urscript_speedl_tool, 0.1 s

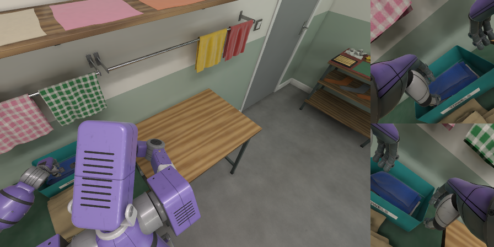R -490 850 509, -9 99 11, -63 -14 76, 35, tips 15 22 124, 21 72 126, 4 72 125, -12 73 122. L -620 850 419, -7 99 12, 54 14 -83, 35, tips 15 -22 124, 21 -72 126, 4 -72 125, -13 -72 122. Base. Camera 1052, 2 75 66, 100 -2 0

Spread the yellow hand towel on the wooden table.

speedl(in_tool([0.000, 0.000, 0.000, 0.00, 0.00, 0.00]), a=5) # right
rq_move(162) # right
set_thumb([0.000, 0.000, 0.000]) # right
set_index([0.000, 0.000, 0.000]) # right
set_middle([0.000, 0.000, 0.000]) # right
set_ring([0.000, 0.000, 0.000]) # right
speedl(in_tool([0.003, 0.000, -0.001, 0.00, 0.00, 0.00]), a=5) # left
rq_move(162) # left
set_thumb([0.000, 0.000, 0.000]) # left
set_index([0.000, 0.000, 0.000]) # left
set_middle([0.000, 0.000, 0.000]) # left
set_ring([0.000, 0.000, 0.000]) # left
set_base([-0.123, -0.106, 0.00])
